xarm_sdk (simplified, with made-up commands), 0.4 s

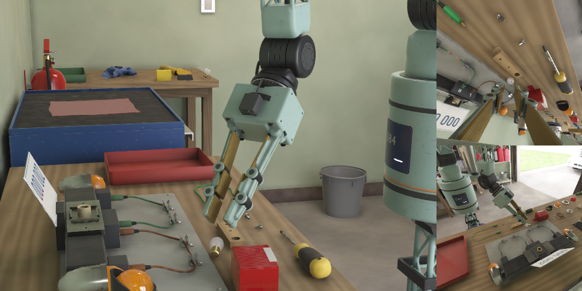R 671 395 68, 48 48 -73, -70 71 0, 30. Camera 909 1420 434, -21 -95 -23, -98 22 0
arm.set_servo_cartesian([670.6, 394.6, 68.5, 179.8, 43.2, -135.5])
arm.set_gripper_position(147)

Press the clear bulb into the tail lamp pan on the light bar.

arm.set_servo_cartesian([679.6, 404.8, 37.8, 179.8, 43.3, -135.5])
